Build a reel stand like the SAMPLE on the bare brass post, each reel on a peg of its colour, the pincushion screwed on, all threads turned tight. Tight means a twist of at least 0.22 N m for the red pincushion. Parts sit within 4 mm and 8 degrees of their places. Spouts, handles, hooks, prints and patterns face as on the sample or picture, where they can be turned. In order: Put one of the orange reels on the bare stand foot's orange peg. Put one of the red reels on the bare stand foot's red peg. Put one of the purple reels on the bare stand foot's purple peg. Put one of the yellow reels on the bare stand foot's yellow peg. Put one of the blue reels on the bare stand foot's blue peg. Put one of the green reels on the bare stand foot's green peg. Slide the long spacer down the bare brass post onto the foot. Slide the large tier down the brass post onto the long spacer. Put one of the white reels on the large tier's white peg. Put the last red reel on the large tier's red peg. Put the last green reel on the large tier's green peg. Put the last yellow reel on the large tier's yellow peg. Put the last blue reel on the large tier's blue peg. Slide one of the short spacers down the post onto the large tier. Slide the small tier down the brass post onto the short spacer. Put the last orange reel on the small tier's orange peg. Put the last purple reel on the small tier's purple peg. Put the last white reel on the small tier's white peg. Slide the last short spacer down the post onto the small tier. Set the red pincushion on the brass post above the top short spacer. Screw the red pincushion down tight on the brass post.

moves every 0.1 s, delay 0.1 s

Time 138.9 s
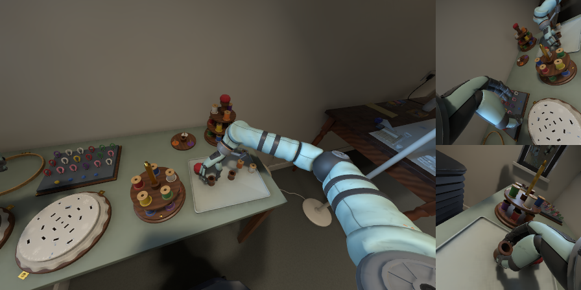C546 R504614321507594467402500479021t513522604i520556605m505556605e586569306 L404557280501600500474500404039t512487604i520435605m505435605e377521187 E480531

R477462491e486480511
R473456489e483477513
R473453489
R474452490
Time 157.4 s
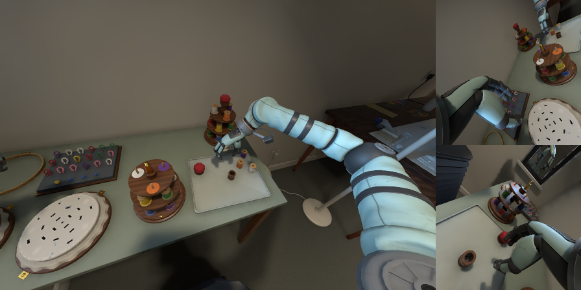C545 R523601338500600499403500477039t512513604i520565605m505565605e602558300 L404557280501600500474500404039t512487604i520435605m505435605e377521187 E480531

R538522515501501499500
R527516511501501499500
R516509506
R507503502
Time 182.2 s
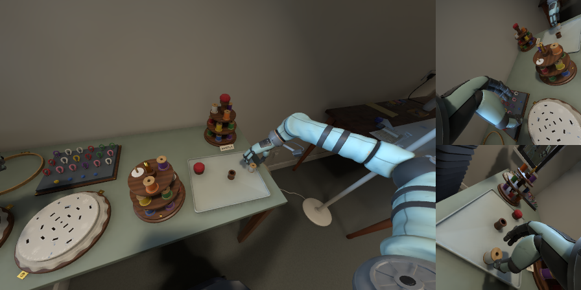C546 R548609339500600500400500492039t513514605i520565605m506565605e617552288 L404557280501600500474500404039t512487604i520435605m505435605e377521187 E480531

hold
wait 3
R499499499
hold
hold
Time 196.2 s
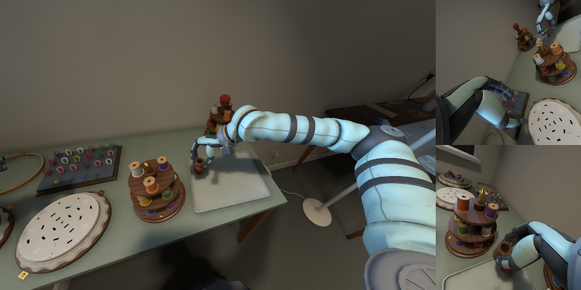C546 R493585318479594474421499561021t512521604i521555605m505555605e595546306 L404557280501600500474500404039t512487604i520435605m505435605e377521187 E480531

R467463487500507501500
R465468486500506500500
R462473485500506500500
R460481484500505501500
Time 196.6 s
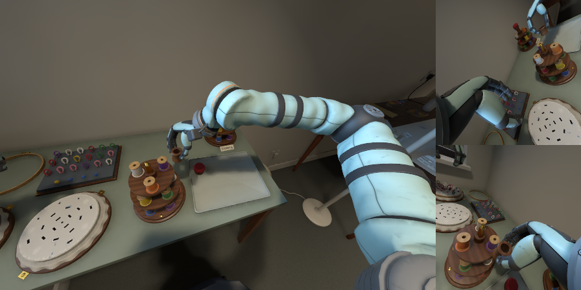C546 R476569311476594476429500570021t512521604i521555605m505555605e575535313 L404557280501600500474500404039t512487604i520435605m505435605e377521187 E480531

R462489485500504501500
R475496489
R488498494500501501500
R497499498500501501500
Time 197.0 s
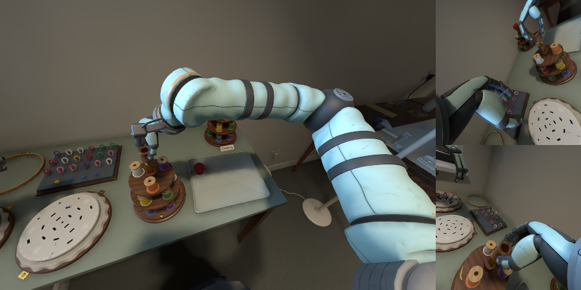C546 R462565306475594477433500574021t512521604i521555605m505555605e562533315 L404557280501600500474500404039t512487604i520435605m505435605e378521187 E480531

R501499499
hold
hold
hold
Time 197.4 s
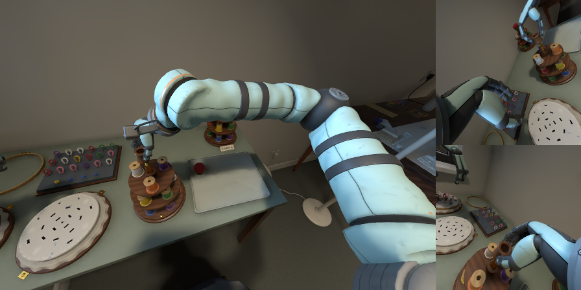C546 R461565306474594477433499574021t512521604i521555605m505555605e561533315 L404557280501600500474500404039t512487604i520435605m505435605e377521187 E480531

hold
hold
R503499500
hold
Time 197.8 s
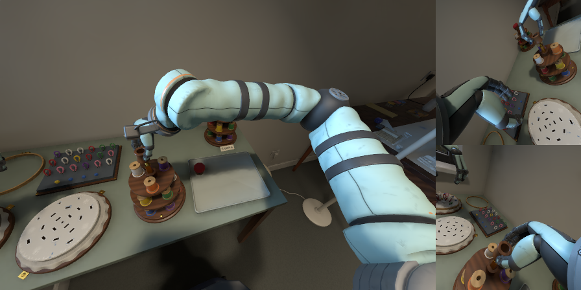C546 R462565306474594477433499574021t512521604i521555605m505555605e562533315 L404557280501600500474500404039t512487604i520435605m505435605e377521187 E480531

hold
hold
R501499499500500499500
R501502499501500497500
R501504499501500497500t503517495i498490497m500493497
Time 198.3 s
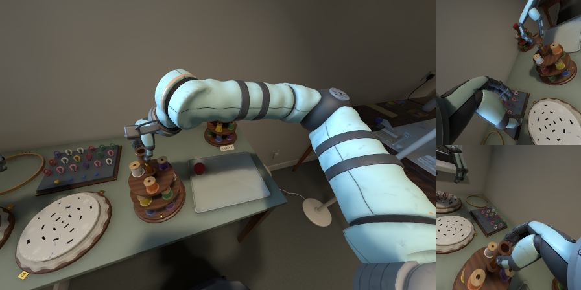C546 R462566306476595478433500574021t512521604i521555605m505555605e561532315 L404557280501600500474500404039t512487604i520435605m505435605e377521187 E480531

R501503499
R501503499
R502504499
R502504499
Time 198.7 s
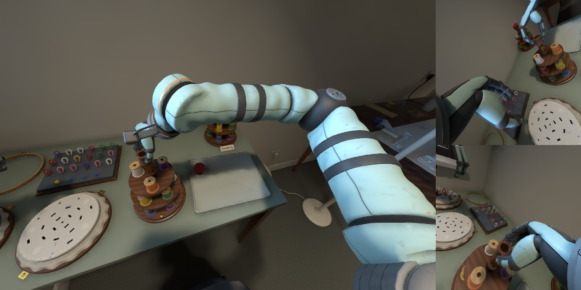C546 R462568306477595478433501574021t513521604i520555605m506555605e561533315 L404557280501600500474500404039t512487604i520435605m505435605e377521187 E480531

R501504499
R501505499
R501505499
R501504499
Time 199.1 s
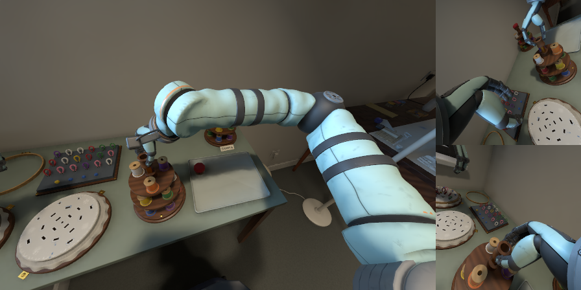C546 R462571306477595478433501574021t513521604i520555605m506555605e561535315 L404557280501600500474500404039t512487604i520435605m505435605e377521187 E480531

R502502499
hold
hold
R501501500
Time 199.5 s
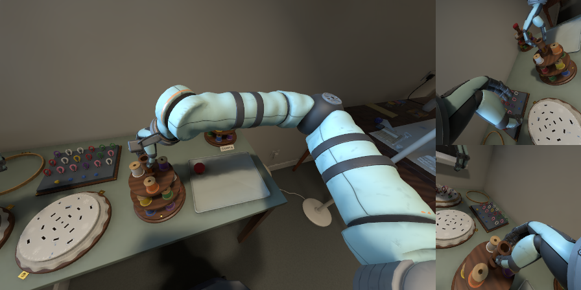C546 R462572306477595478433501574021t513521604i520555605m506555605e561536315 L404557280501600500474500404039t512487604i520435605m505435605e377521187 E480531

R501510500
R501519499t501513497i498493499m500495499
R501515499t500504499i499498499m500498499
R501507499t500499500i500500499m500501500
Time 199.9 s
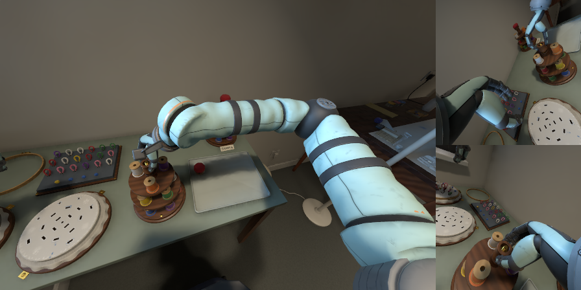C546 R462578306477595478433501574022t513521604i520556606m506555605e561539315 L404557280501600500474500404039t512487604i520435605m505435605e377521187 E480531

Rt500499500i501501500
Rt500499500i501502500m500502500
Rt500498500i500502500m500502500
Rt500495500i500506500m500507500
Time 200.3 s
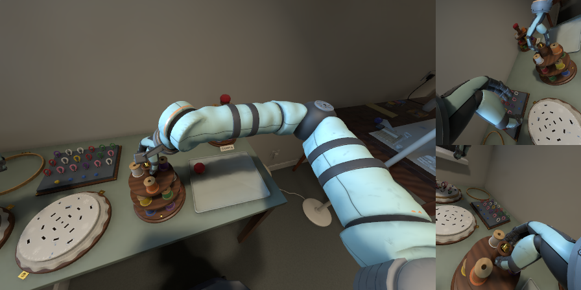C546 R462579306477595478433501574026t513518604i521558605m506557605e561540315 L404557280501600500474500404039t512487604i520435605m505435605e377521187 E480531

Rt500494500i500507500m500508500
Rt500496500
Ri499503500
R502498500500499500500
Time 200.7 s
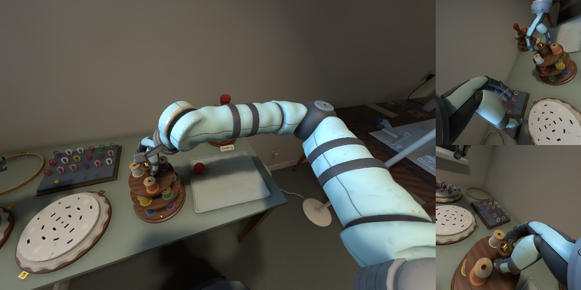C546 R462579306477595478433501574039t513513604i520565605m506565605e561540315 L404557280501600500474500404039t512487604i520435605m505435605e377521187 E480531

R503495501501497499500
R505492505502495499500
R512490513504491498500
R520492521506488497500t500497500i500503500m499503500
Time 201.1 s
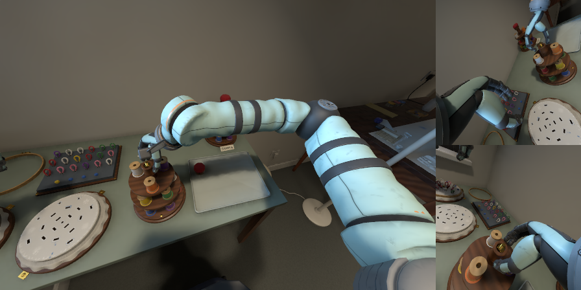C546 R464577309481596479427500568039t513513604i520565605m506565605e564539315 L404557280501600500474500404039t512487604i520435605m505435605e378521187 E480531

R527502529507486497500t500492500i500509500m499509500
R531514531507485497500t500491500i500510500m500510500
R531525527507484496500t500493500m500507500
R529533522507484496500
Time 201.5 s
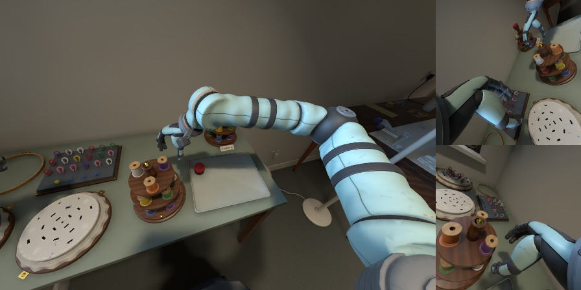C546 R475581321489598485415498553056t513506605i520574605m505574605e573542314 L404557280501600500474500404039t512487604i520435605m505435605e377521187 E480531

R527537519507484496500
R526539517507485496500
R525538516507486497500
R523534515507487497500
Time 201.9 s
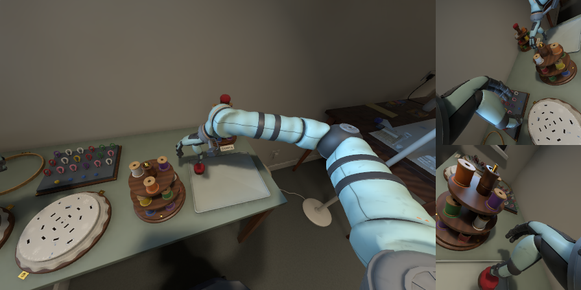C546 R488600331497600495404499529059t513503605i520576605m505576605e584554310 L404557280501600500474500404039t512487604i520435605m505435605e377521187 E480531

R516524511505490497500
R509513506503494498500
R503504502501497499500
R501500499
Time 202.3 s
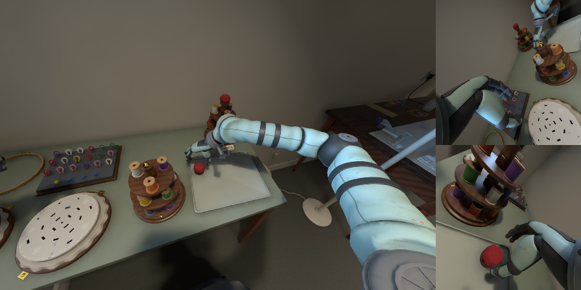C546 R493608334500600500402500518060t513503605i520576605m505576605e585557309 L404557280501600500474500404039t512487604i520435605m505435605e377521187 E480531

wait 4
R500498499
hold
hold
R500500499
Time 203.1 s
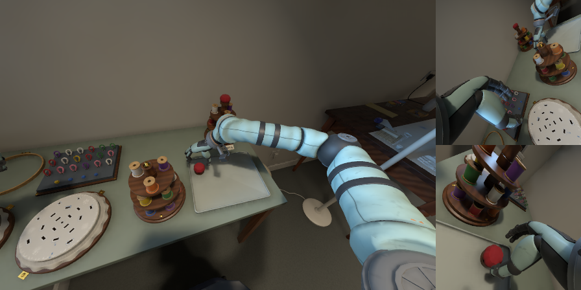C546 R493608334501600500402501518060t513503605i520576605m505576605e585557309 L404557280501600500474500404039t512487604i520435605m505435605e377521187 E480531

R500506500
R501512500501500501500t500503500i500497500m500497500
R501515499t500505500i500495500m500495500
R500515499t500505500i500495500m500495500
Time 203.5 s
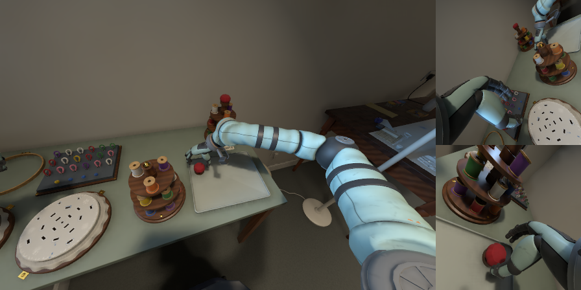C546 R492612335500600500402500518057t513504605i520574605m505574605e585559309 L404557280501600500474500404039t512487604i520435605m505435605e377521187 E480531

R500511499t500504500i500495500m500495500
R501506499t500504500i500495500m500495500
R501503499t500504500i500495500m500495500
Rt500504500i500495500m500495500
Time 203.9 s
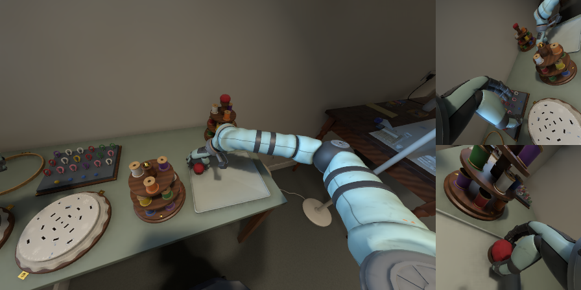C546 R492617334500600500402500518045t513510605i520568605m505568605e584563308 L404557280501600500474500404039t512487604i520435605m505435605e377521187 E480531

Rt500499500i500495500m500495500
Rt500503500i500499500m500499500
Rt500510499i500498500m500498499
Rt501516498i500496499m500496498
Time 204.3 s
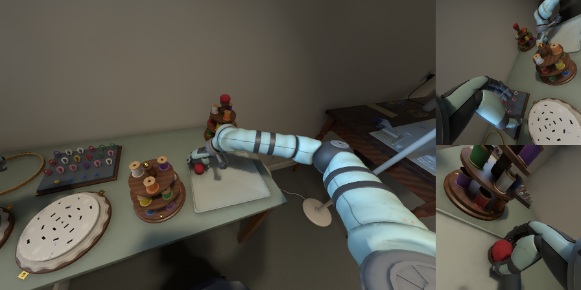C546 R492617335500600500402500518043t513509605i520565605m505565605e584563308 L404557280501600500474500404039t512487604i520435605m505435605e377521187 E480531

R501498499500499500500
R500494498500497500500t501515498i499492499m500492498
R498487497500494500500t501514498
R495475494500490500500m500492499
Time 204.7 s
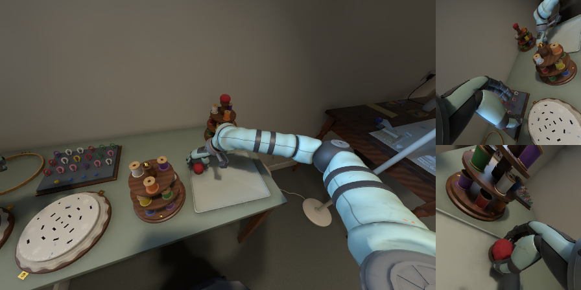C546 R492615334500600500401500515040t513512604i520565605m505565605e584563309 L404557280501600500474500404039t512487604i520435605m505435605e377521187 E480531

R491462489500486500500
R488454486500483500500
R486450484500482500500
R485448483500481500500
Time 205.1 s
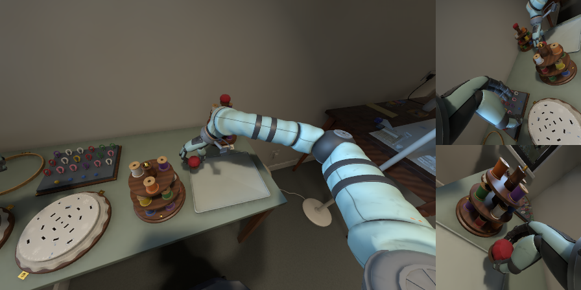C546 R488599330500600501400500492040t513512604i520565605m505565605e581556311 L404557280501600500474500404039t512487604i520435605m505435605e377521187 E480531

R485448482500481500500
R484450481500482500500
R481452480499482500500
R476458477499482500500
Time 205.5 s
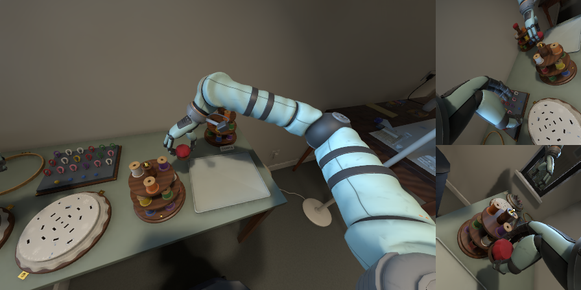C546 R480577322500600501407500464040t513512604i520565605m505565605e572546314 L404557280501600500474500404039t512487604i520435605m505435605e377521187 E480531

R471465473500482500500e463481502
R466477469500483500500e458486500
R466489469500484500500
R476497478500488501500
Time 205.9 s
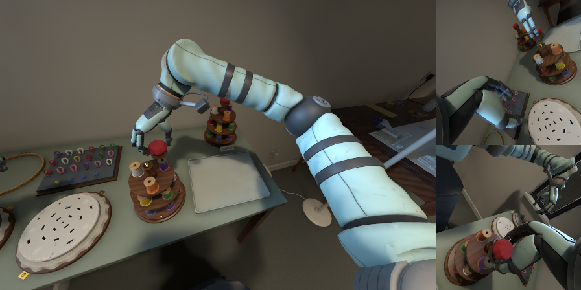C545 R466565310500600500420501440040t513512604i520565605m505565605e556538315 L404558280501600500474500404039t512487604i520435605m505435605e377521187 E480531

R488500489500493501500
R497499496
R501499498500499501500
hold
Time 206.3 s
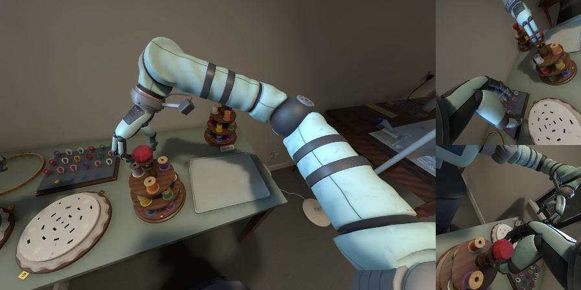C545 R461565305500600501426500433040t513512604i520565605m505565605e547538314 L404558280501600500474500404039t512487604i520435605m505435605e377521187 E480531

R501498499500500500500
hold
R502499500
R502501501
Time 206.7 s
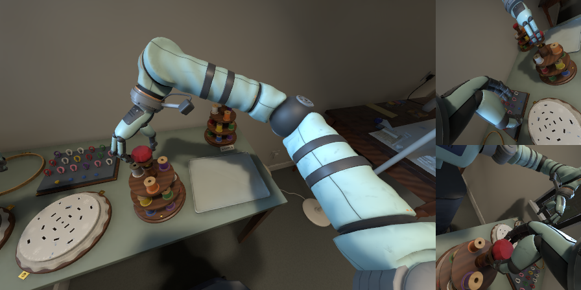C545 R461565305500600500426500433040t513512604i520565605m505565605e547538314 L404558280501600500474500404039t512487604i520435605m505435605e377521187 E480531

R502503501
R501504501500501499500
R501504500
R501504499500500500500
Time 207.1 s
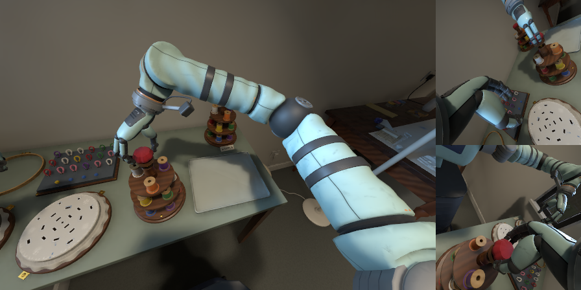C545 R461567306501600500425501433040t513512604i520565605m505565605e547539314 L404558280501600500474500404039t512487604i520435605m505435605e377521187 E480531

R502504499
R502504499
R502504499
R502502499
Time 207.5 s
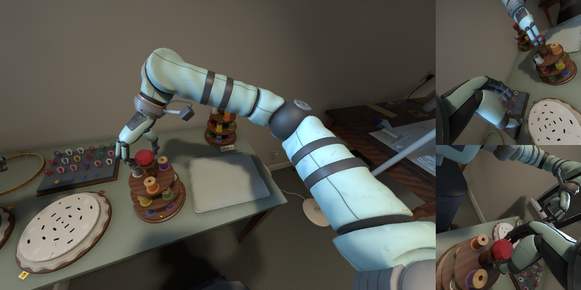C545 R461569305500600500426500433040t513512604i520565605m505565605e547540315 L404558280501600500474500404039t512487604i520435605m505435605e377521187 E480531

R501498500
R501498500
hold
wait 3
R501499500500513500500t500517498i499491499m500491498
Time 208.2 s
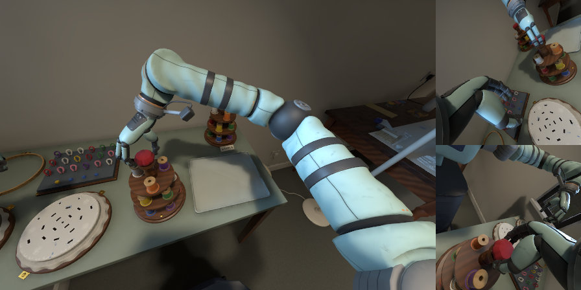C545 R461569306500600500426500433040t513512604i520565605m505565605e547541315 L404558280501600500474500404039t512487604i520435605m505435605e377521187 E480531

R501499500500528500500t501523495i499488498m500489497
R502499500500538500500t501524495m500489497
R502499500501544500500t501525495i498487498m500488497
R502499499501547500500
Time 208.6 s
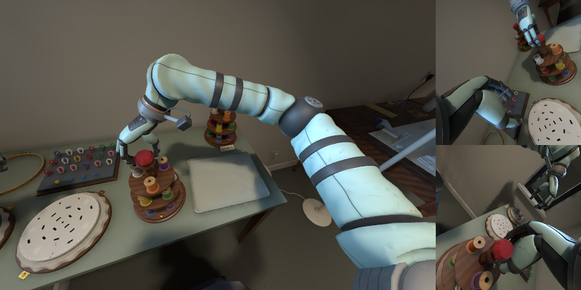C545 R461569306501600500404501472040t513512604i521565605m506565605e556534315 L404557280501600500474500404039t512487604i520435605m505435605e377521187 E480531

R501499499500548500500
R501499499500548501500
R502499499500548501500
R501499499500548500500
